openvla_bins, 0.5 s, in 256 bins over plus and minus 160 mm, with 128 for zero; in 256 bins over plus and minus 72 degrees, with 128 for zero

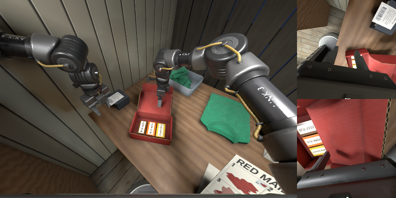R 78 -5 720, 0 67 75, 18 -74 65, 110. L -223 49 543, 0 67 74, 57 -61 55, 50. Base. Head 0 48. Camera 664, 0 -67 -74

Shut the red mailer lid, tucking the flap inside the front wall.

120 131 62 128 128 128 255 129 128 129 128 128 128 116 128 128 128 128 128
